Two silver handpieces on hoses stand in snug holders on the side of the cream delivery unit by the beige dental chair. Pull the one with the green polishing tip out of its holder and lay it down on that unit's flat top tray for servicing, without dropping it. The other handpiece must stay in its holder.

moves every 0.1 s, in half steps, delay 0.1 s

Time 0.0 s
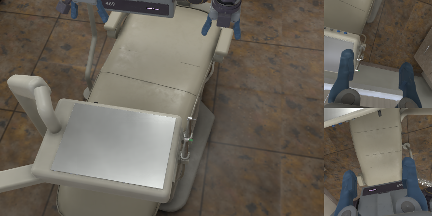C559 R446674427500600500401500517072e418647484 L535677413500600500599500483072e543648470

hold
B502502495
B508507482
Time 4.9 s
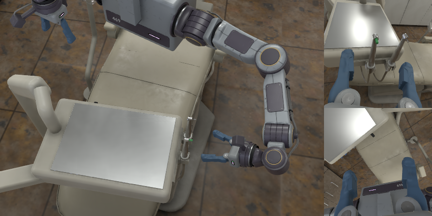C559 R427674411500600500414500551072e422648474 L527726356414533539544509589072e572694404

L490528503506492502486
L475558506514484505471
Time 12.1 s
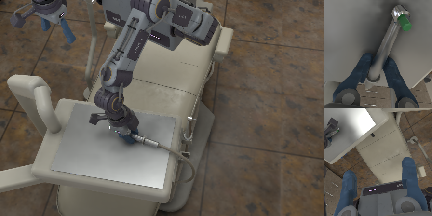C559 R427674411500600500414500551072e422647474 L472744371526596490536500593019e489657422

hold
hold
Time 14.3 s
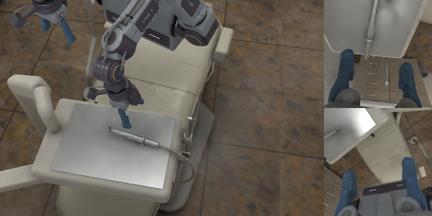C559 R427674411500600500414500551072e422647474 L475718375526596490536500593072e498647433

hold
hold
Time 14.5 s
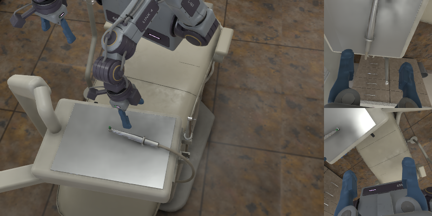C559 R427674411500600500414500551072e422647474 L475718375526596490536500593072e498647433

hold
hold
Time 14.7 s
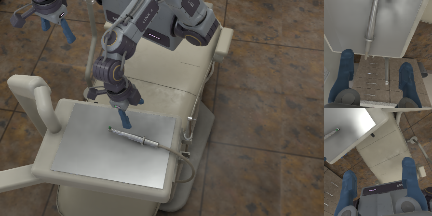C559 R427674411500600500414500551072e422647474 L475718375526596490536500593072e498647433

hold
hold
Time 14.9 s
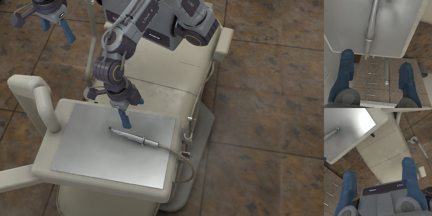C559 R427674411500600500414500551072e422647474 L475718375526596490536500593072e498647433

hold
hold
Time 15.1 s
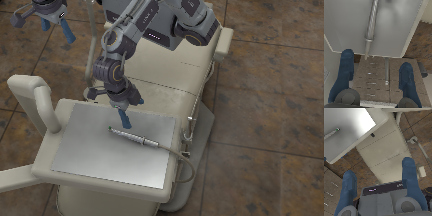C559 R427674411500600500414500551072e422647474 L475718375526596490536500593072e498647433

done
